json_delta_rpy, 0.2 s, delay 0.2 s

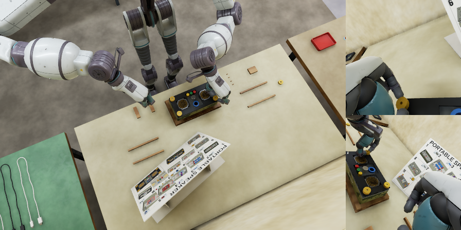R 439 -238 193, -1 0 -100, 83 55 0, 15, tips 24 34 133, 26 83 135, 9 55 92. L 534 103 74, 3 1 -100, -87 -49 -3, 10, tips 24 -36 132, 26 -78 135, 8 -55 90. Base. Camera 861 -262 1185, -29 12 -95, 41 91 -1

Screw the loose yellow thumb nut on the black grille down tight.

{"left": {"grip": 0.00, "thumb": {"thumb_x": -3.0, "thumb_y": -1.2, "thumb_z": 0.3}, "index": {"index_x": 2.8, "index_y": 0.6, "index_z": -0.6}}}
